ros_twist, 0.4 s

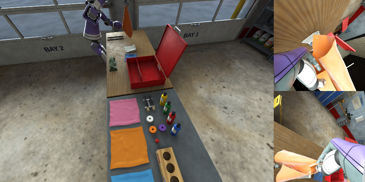R 447 -45 1308, -30 -29 -91, 89 -44 -15, 0, tips 13 42 123, 17 53 124, 7 45 62, -10 43 56. L 427 5 1057, 0 -64 77, 0 77 64, 14, tips 15 -26 124, 15 -68 125, 6 -43 74, -10 -40 66. Base. Camera 262 -1851 1734, 10 64 -76, 98 -18 -2

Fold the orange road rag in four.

right_twist: {linear: {x: 0.000, y: 0.000, z: 0.000}, angular: {x: 0.00, y: 0.00, z: 0.00}}
right_gripper: {position: 0.000}
right_thumb: {thumb_x: 0.000, thumb_y: 0.000, thumb_z: 0.000}
right_index: {index_x: 0.000, index_y: 0.000, index_z: 0.000}
right_middle: {middle_x: 0.000, middle_y: 0.000, middle_z: 0.000}
right_ring: {ring_x: 0.000, ring_y: 0.000, ring_z: 0.000}
left_twist: {linear: {x: -0.001, y: -0.023, z: 0.020}, angular: {x: 0.00, y: 0.00, z: 0.00}}
left_gripper: {position: 0.014}
left_thumb: {thumb_x: 0.000, thumb_y: 0.000, thumb_z: 0.000}
left_index: {index_x: 0.000, index_y: 0.000, index_z: 0.000}
left_middle: {middle_x: 0.000, middle_y: 0.000, middle_z: 0.000}
left_ring: {ring_x: 0.000, ring_y: 0.000, ring_z: 0.000}
cmd_vel: {linear: {x: 0.000, y: 0.000}, angular: {z: 0.000}}
